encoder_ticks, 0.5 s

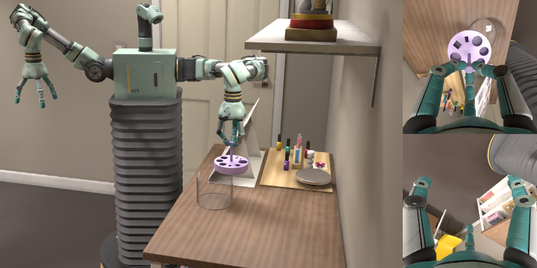R joints -8 129 12 118 -80 88 94, 354 -382 328, 0 0 -100, 0 100 0, 142, tips 0 -82 147, 71 41 147, -71 41 147. L joints 101 47 -96 76 -122 116 -90, 569 356 235, 0 0 -100, 17 -98 0, 11, tips 0 13 146, 13 -8 146, -11 -7 146. Torso joints 374. Base. Camera 1986 242 730, -95 1 -31, 0 100 1
1958,3515,2181,3392,1135,3048,3119,142,0,-82,147,71,41,147,-71,41,147,3203,2579,956,2908,663,3363,1028,11,0,13,146,13,-8,146,-11,-7,146,374,0,0,2048

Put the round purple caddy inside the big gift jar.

1958,3515,2181,3392,1135,3048,3119,142,0,-82,147,71,41,147,-71,41,147,3175,2534,980,2951,665,3348,1133,0,0,-3,137,-7,4,133,8,3,133,374,0,0,2048
